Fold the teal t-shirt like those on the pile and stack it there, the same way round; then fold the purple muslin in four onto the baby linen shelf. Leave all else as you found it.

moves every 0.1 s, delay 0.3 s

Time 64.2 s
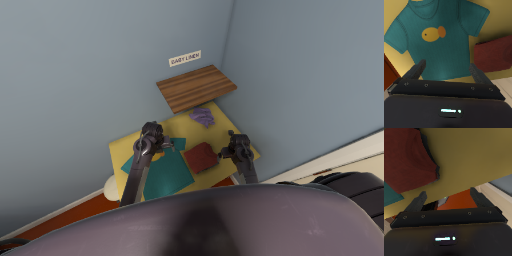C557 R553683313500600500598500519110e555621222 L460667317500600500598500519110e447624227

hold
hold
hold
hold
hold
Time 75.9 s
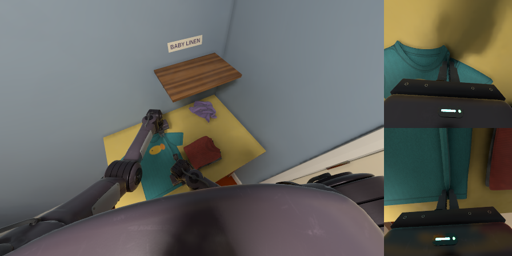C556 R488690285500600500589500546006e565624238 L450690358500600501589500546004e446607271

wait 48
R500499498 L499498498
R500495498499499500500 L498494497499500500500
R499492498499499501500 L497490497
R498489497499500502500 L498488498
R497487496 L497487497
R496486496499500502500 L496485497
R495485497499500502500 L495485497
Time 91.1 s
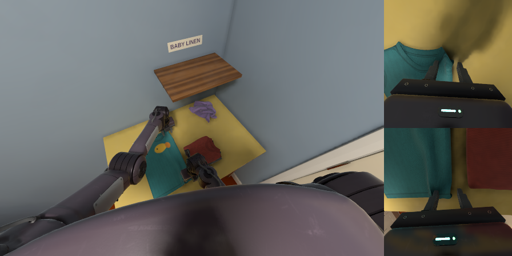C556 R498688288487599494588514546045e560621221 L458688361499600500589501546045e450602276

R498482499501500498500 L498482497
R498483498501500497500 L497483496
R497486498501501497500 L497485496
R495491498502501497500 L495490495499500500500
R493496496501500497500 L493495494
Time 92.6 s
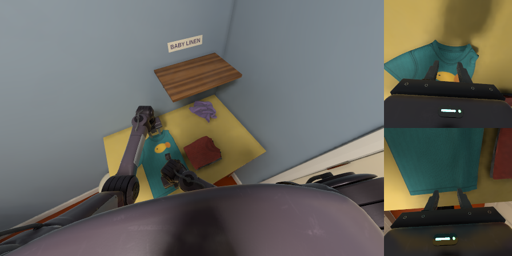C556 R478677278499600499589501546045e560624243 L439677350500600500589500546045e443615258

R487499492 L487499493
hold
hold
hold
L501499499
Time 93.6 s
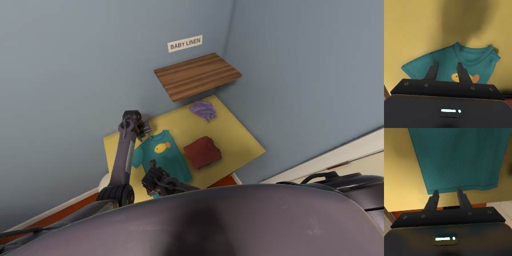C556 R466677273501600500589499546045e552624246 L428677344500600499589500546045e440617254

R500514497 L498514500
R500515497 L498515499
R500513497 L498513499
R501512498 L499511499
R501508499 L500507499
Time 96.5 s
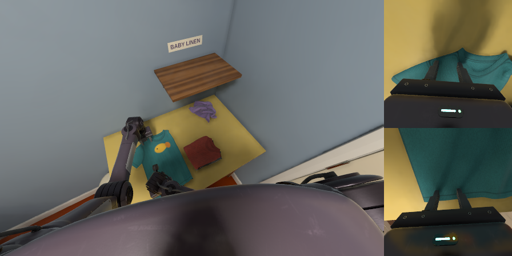C556 R466690272500600500589500546039e551624244 L426690345500600500589500546045e439616257

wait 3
R502502499500500500494 L501502498500500500494
R502502500
L501503499
hold
hold
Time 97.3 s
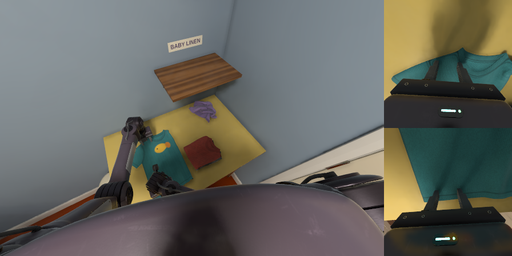C556 R466690272500600500588500547045e551624244 L426690345500600501589500546040e439616257

R502503499
R502502499500500500495 L502502498500500500495
R503502500 L503502499
R504503500500500500495 L503503499500501500495
R504502500 L504503499
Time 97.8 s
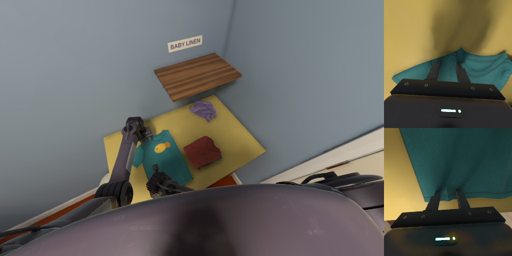C556 R466690272500600500588500547034e551624244 L426690345500600501589499546034e439616257

R504502500499500500494 L504503499500500500495
R505503501 L504502500
R505503500500500499496 L503502499499500500495
R505503500 L503503499
R505503500500500500494 L503503500500500500494
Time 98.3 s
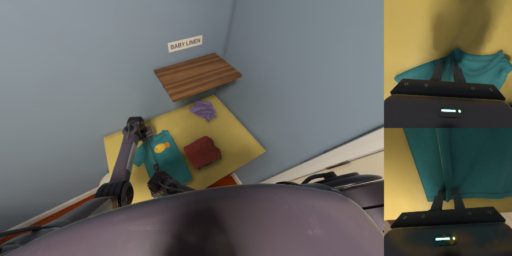C556 R467690273499600499588501547023e552624244 L428690345500600501589499546024e439616257

R505503500 L504503500
R505503500500500500496 L504503499500500500496
R505503501 L504503499
R505503500500500499497 L503502499500500500497
R505503500 L503503499
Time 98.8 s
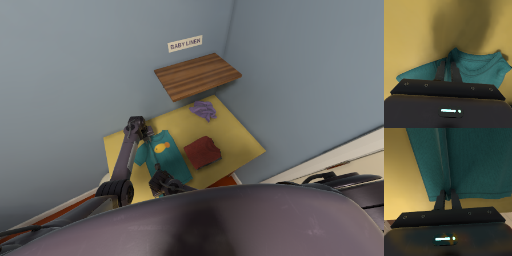C556 R468690273499600500588501547010e553624244 L429690346500600501589500546010e440616258

R504503500 L503503499
R505503500 L504503499
R505503500 L504503500
R505503500 L504503500
hold
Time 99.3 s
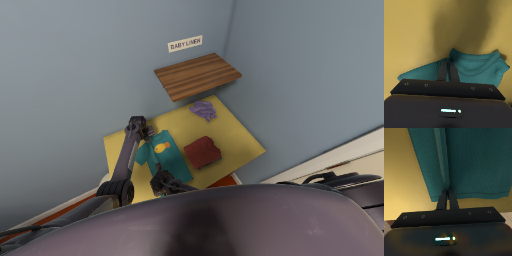C556 R469690274499600500588501547006e554624244 L430690347500600501589499546006e440615258

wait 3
R503503500
hold
Le494499502
Le490498503
Le490497504
Le490496505
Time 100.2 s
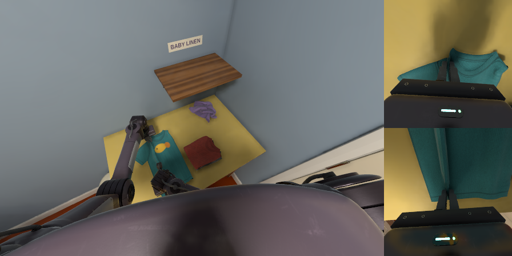C556 R470690274499600500588501547006e554624243 L431690347500600501589500546006e440615259

Le489496506
Le490495507
hold
hold
R504499500 L502499498
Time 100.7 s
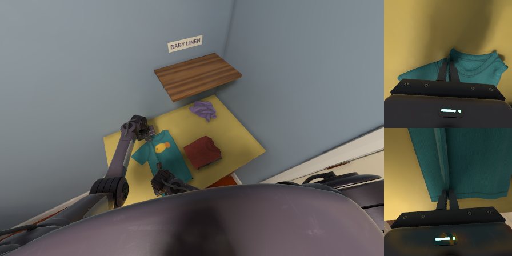C556 R470690274499600500588501547006e554624243 L431690347500600501589500546006e434613261

R505495500 L503495499500500499500
R505490500 L505490501501500498495
R505487500 L506487501
R506486501500501500495 L507485501501500499500
R507485502 L507484502501500498500
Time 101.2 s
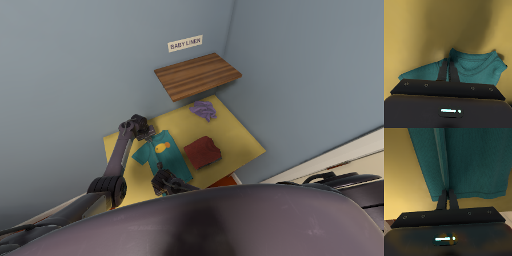C556 R471689274500600500588500547006e555624243 L431689347501600501589499546006e434613260

R508485503500500499500 L508484503500500498500
R509484504 L508484503500500498500
R509482504e505500497 L509482504501499497500
R511482504e505500496 L511482504502500497500
R513482505501500499500e505500499 L513481504502500497500
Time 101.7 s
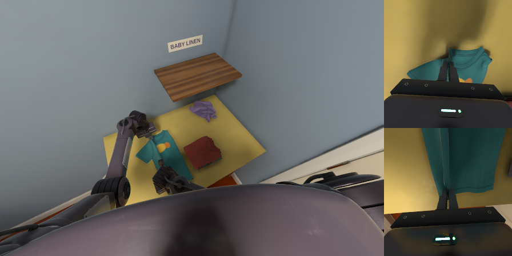C556 R474682275500600500589500546004e558624243 L435682348504600502589495546004e437614260

R514481505501500498500 L514481505502500497500
R515481506 L514481507502500497500
R515482507500500499500 L515481507502500496500
R515484507501500498500 L515483507502500496500
R515485507 L516485507502500497500
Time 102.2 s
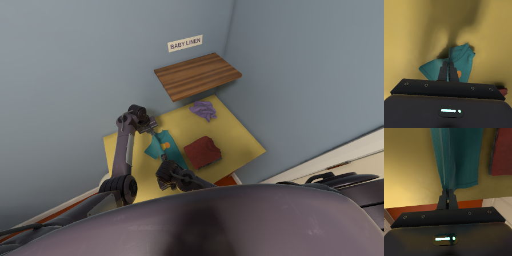C556 R481670279502600501589498546004e563624242 L441671352510599506588488546004e444614261

R515486507501500499500 L515486506501500497500e505493510
R515488506 L514487506501500497500
R514489506501500498500 L514488506502500497500
R514490506 L514490505502500497500
R513491506 L512491505501500497500
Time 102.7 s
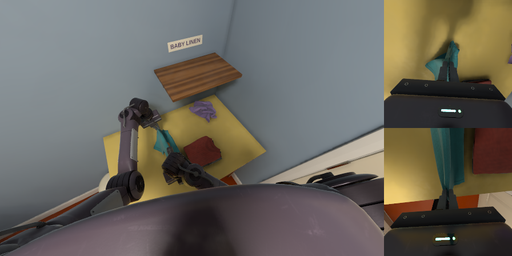C556 R489662283504600502589496546004e566623241 L449662356517598508587481545004e449611265

R512493505500500499500 L512492505501500498500
R510494504 L510493505501500498500
R509495503501500499500 L509494504501500498500
R506497501
hold
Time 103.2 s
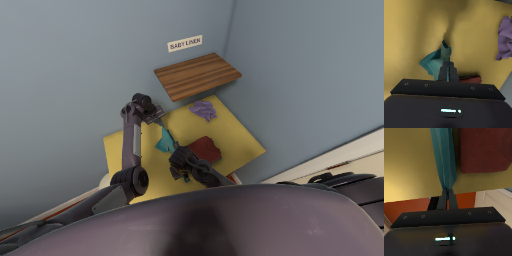C556 R496657287506600502588494546004e569623241 L456658359521597511586476545004e452610267

hold
hold
hold
hold
R499500499
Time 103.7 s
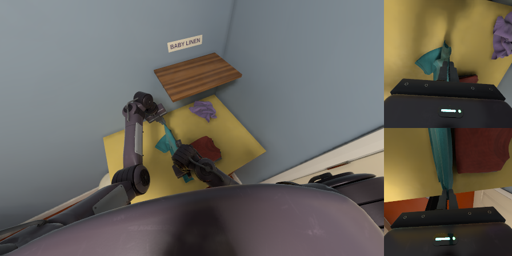C556 R498656288506600503588493546004e570623241 L458657360523597511586475545004e453609267

hold
L499499498
hold
hold
hold
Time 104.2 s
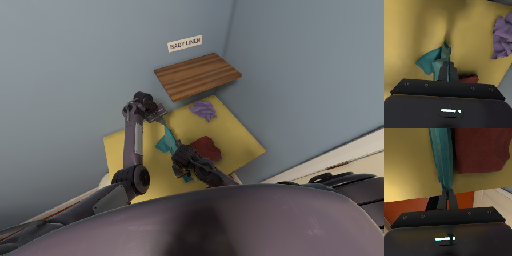C556 R497656288506600503588493546004e569623241 L458657360523597511586475545004e453609267

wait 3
Le495497505
Le491495508
Le489494509
Le489493510
L500500499e487493510
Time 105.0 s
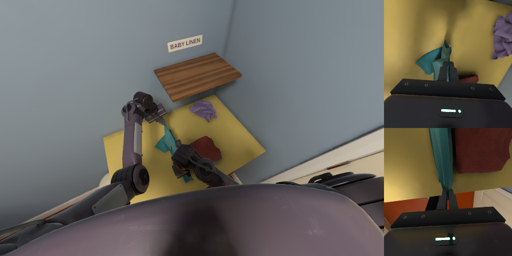C556 R497656288506600503588493546004e569623241 L457657360522597511586475545004e451609268

Le486492510
R501499499500500499500 L501498499501500499500e488493508
R503499500501500498500 L504497500501500498500
R506498502502500498500 L506497502502500497500
R508497503502500497500 L508497503502500496500
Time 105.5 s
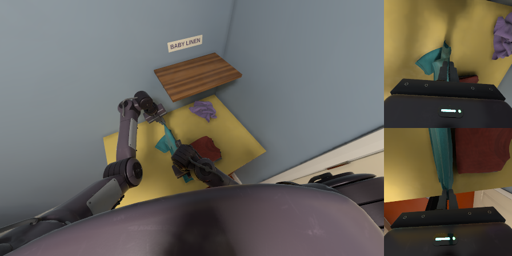C556 R497656288507600503588492546004e569623241 L458657360523597512586474545004e445605272

R508497503502501496500 L509497503503500495500
R508498503502501496500 L509496504503500495500
R508498503502500496500 L509496504503500495500
R508497503502500496500 L509496504503500495500
R508497503502500497500 L508496503503500495500
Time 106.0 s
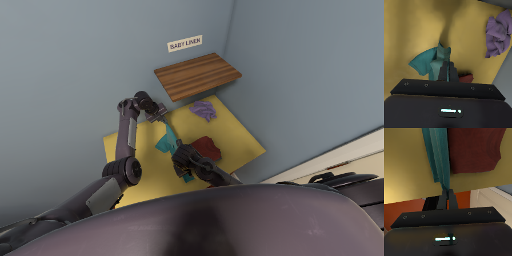C556 R501655290513599506588486545004e572622245 L462656362530594516583466543004e446605272

R507498502501500497500 L507497502502500496500
R505498501501500498500 L506497501502500497500
hold
hold
hold
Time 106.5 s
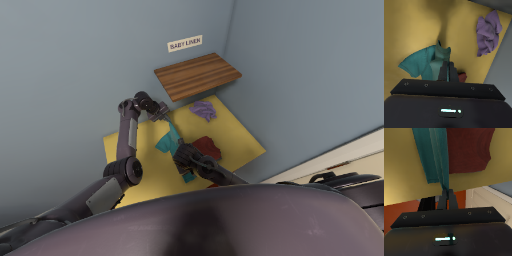C556 R505654291518598509587480545004e574622247 L466654365537591520580458542004e447605272

hold
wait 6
R497500498 L497500497499500501500
R494501496 L493501495499500502500
R492502495499500501500 L491501494499500502500
R492502495499499502500 L492501494499500502500
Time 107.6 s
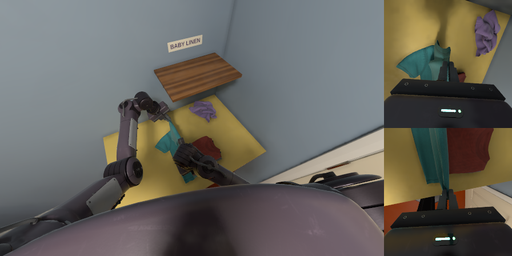C556 R505654291518598509587479545004e574622247 L466654365538590520580457542004e447606272

R492503495 L492502494498500502500
R491503494500500501500 L491503494498500502500
R491504495499500501500 L491504495499500502500
R492506495499500501500 L491505494
R492507494 L491506494500500501500
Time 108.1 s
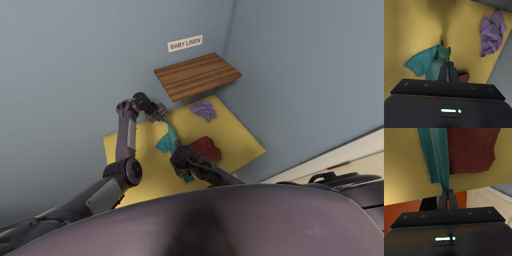C556 R500656289516598509587482546004e571623248 L461656362534593517582462543004e446606272

R492508494 L492507494500500501500
R492509495500500501500 L492509494499500501500
R492510495 L491510494499500501500
R491511494500500501500 L491510494
R491511494500500501500 L491510494500500501500
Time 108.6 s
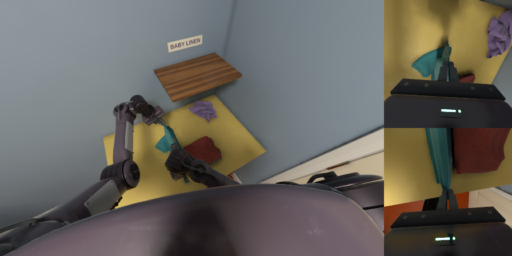C556 R496659287515599508587483546004e569623248 L457659360532593516583464543004e444607270

R491511495 L491510494
R491511494499500501500 L490510493500500501500
R491511494499500502500 L491511493500500501500
R491512494 L491512494
R491512494500500501500 L491512494500500501500
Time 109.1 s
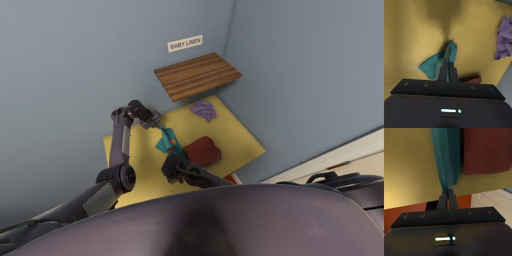C556 R491666285514599507587484546004e567623248 L452665357530594515583466544004e440609268

R491512494499500501500 L491512494499500501500
R490513494 L490512494
R490512494500500502500 L490511494500500501500
R490512494500500502500 L491511493
R491512493 L491511493500500501500
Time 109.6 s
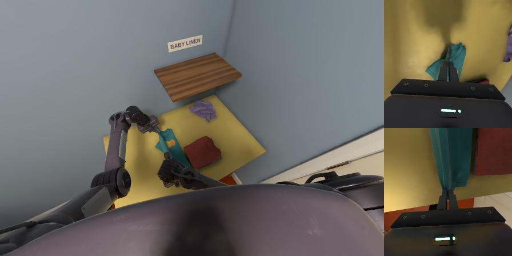C556 R486673282512599506588487546004e565624248 L446672354528595514584468544004e437611265

R490511493499500501500 L490510493
R490510494 L489510494499500501500
R490510494500500501500 L489510493499500502500
R490509494500500502500 L490509493
R491509494 L491509493500500502500
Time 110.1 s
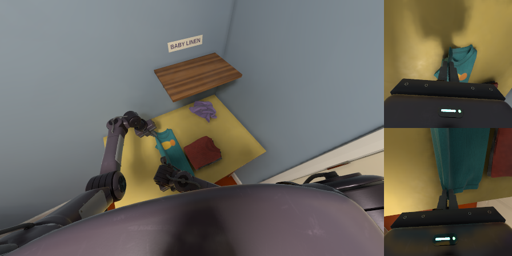C556 R479680278509599504588490546004e560624248 L440680351527595514584470544004e432612262

R491509494 L491508494499500502500
R491508494500500501500 L491507494
R492507495 L491507495500500501500
R493507495499500501500 L492507495
R494506495 L494505495499500501500
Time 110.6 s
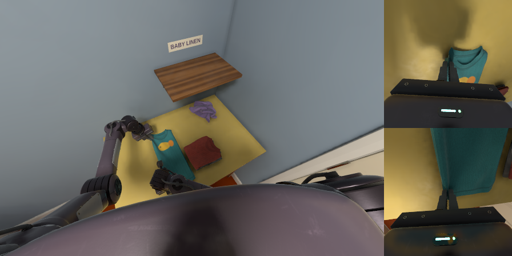C556 R474685276508600504588491546004e557624248 L435685348524596512585473544004e430612260

R497503496 L497502496
L499500498500500501500
L501499499
hold
hold
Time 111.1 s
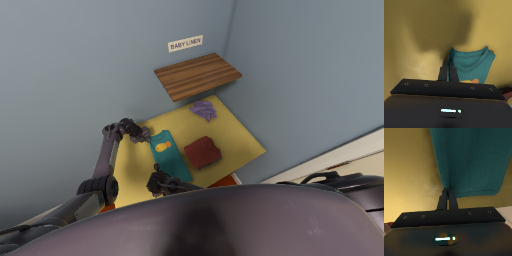C556 R470689274507600503588492546004e554624248 L430689346523597511586474545004e428612259

hold
hold
L502499499
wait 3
R501499499500500500540 L500498499500500500540
R500498499500500500540 L500497499500500500540
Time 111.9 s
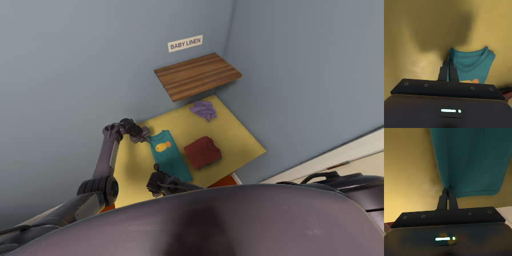C556 R470689274507600503588493546004e554624248 L431688346523597511586475545004e428612259

R499497499500500500540 L499497499500500500540
R499497498500500501540 L499496498500500500540
R499497498500500501536 L499496498500499500540
L500497498500499500534
R500498499
hold
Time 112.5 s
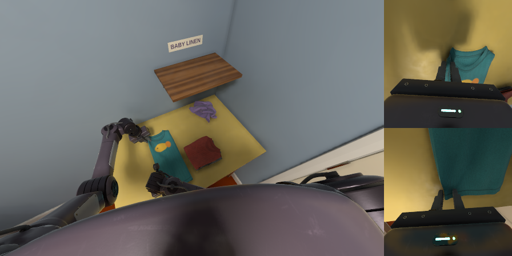C556 R470688273506600503588493546030e554624248 L430687346523597511586474545018e428612259

L501499499
hold
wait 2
R501497499 L501496499e497496502
R501491499e499492501 L501490499e497490502
R501484499e499484501 L500483499e498483502
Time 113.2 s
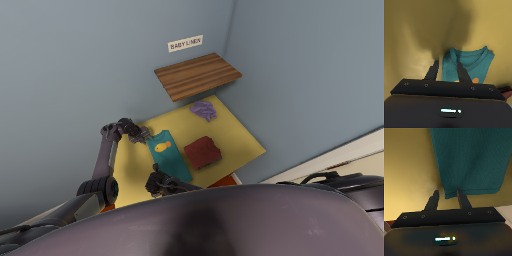C556 R469687273506600503588493546044e553624248 L430687346523597511585474545045e428613259

R501477499e499480501 L501476499e500479502
R502474499e499479500 L501473499e500478502
R502476499e499479500 L502475499e500478502
R501480500e498479500 L501479499e499478502
R500480500e498479500 L501479499e499478502
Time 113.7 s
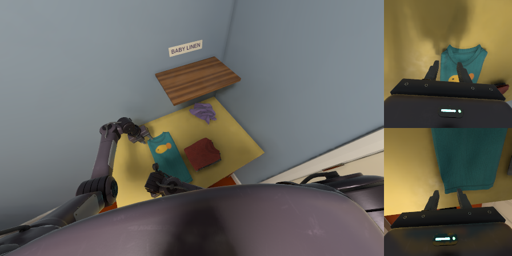C556 R469686273506600503588493546044e554625248 L430686346523597512585474545045e427614259

R500482500e498480500 L501482499e499478502
R501488499e499483500 L501488499e498481502
Le499490502
hold
hold
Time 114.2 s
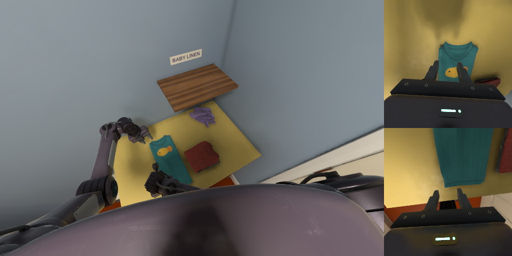C556 R469687273506600503588493546044e553624248 L430687345523597511585474545045e427612259

hold
hold
R506499504501497501500 L502499497500497501500
R510499508501494502500 L503499494499494501500
R512500510501492502500 L505499492499492501500
R512499511501490502503 L505498492499491501503
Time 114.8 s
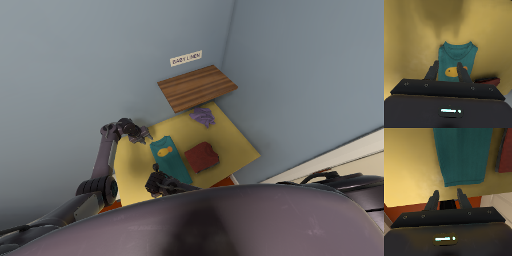C556 R470687273506600503588493547044e555624248 L430687345523597512585474546045e428613258

R513499514501490503500 L505499491498490501500
R513500514502490504500 L505500491498490500500
R513500515502489503500 L505500490498489501500
R513500516502488503504 L505500489498488501504
R513500516502487504500 L506500489498487501500
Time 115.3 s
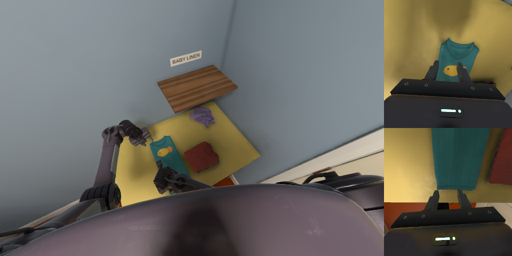C556 R476687280500600506579496561044e562624246 L431687342519597512577477560045e431617253

R513500517501486504500 L506500489497487501500
R511500518502486504500e504500496 L507500488497487501500
R510501517502486504500e503500498 L507500488498486501500
R509500518502486504500 L506501487498486501500
R507500518502485504503 L506501487497485501503
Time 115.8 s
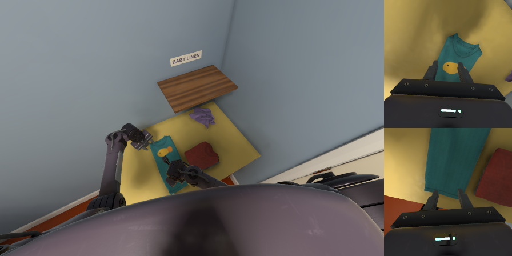C556 R482688290492599508562499579048e566624243 L434688336515598512560482578049e436620245

R505501517502485505500 L506501487497485502500
R503501517502485505500 L507501487497485502500
R502501517502485504500 L507501486497485501500
R500502516501484504500 L507501487498485500500
R498503515500484504500 L507503487498485500500
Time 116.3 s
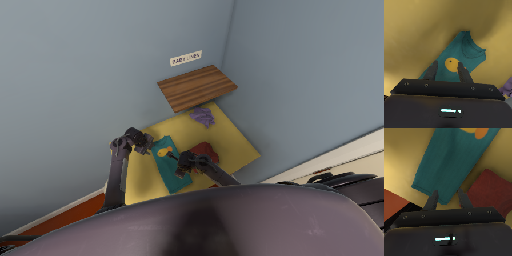C556 R486688300481598507537500593051e565624242 L437688329509599510536487592051e440623237

R497504515500485504500 L507505487498484500500
R497506515500485504500 L507507488498484500500
R496508515499484504500 L508508488498485500500
R496509515499485504500 L508509488498486500500
R496509515500486504500 L508509489498486500500
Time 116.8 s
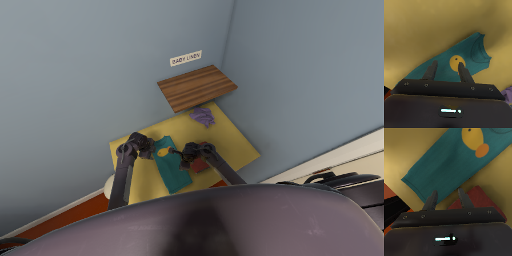C556 R485690309472596501508501600051e559624249 L441691323506599508507492599052e443624230

R496509514500487504500 L507510489498486500500
R495510514500487504500 L508510490498487500500
R495510513500488503500 L507510490498488500500
R495509512500488503500 L507510491498488500500
R495509511500489503500 L507509491499489500500
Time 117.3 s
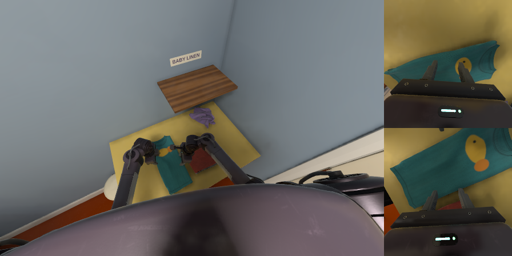C556 R482696318466593491480502598051e554622263 L445696317505600505479496598052e444624225

R495508511500490503500 L507508492499490500500
R495508510500491502500 L505508493499491500500
R496507508500493502500 L505507494499493500500
R498503504500496501500 L503504495499496500500
hold
